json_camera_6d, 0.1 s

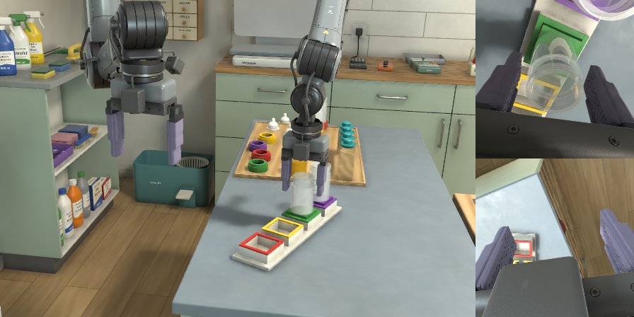R -153 -11 957, -2 94 35, -95 -13 29, 94. L 148 64 1300, -2 94 34, 94 14 -33, 68. Base. Camera 605, 2 -94 -35
{"right": {"position": [-0.153, -0.011, 0.957], "rotation": [-0.319, 0.324, -0.891, -0.948, -0.131, 0.291], "gripper": 0.094}, "left": {"position": [0.148, 0.064, 1.300], "rotation": [0.354, -0.313, 0.881, 0.935, 0.135, -0.327], "gripper": 0.068}, "base": [0.000, 0.000, 0.000]}

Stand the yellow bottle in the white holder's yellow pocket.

{"right": {"position": [-0.152, -0.011, 0.957], "rotation": [-0.319, 0.324, -0.891, -0.948, -0.131, 0.291], "gripper": 0.094}, "left": {"position": [0.150, 0.024, 1.292], "rotation": [0.354, -0.315, 0.880, 0.935, 0.136, -0.327], "gripper": 0.068}, "base": [0.000, 0.000, 0.000]}
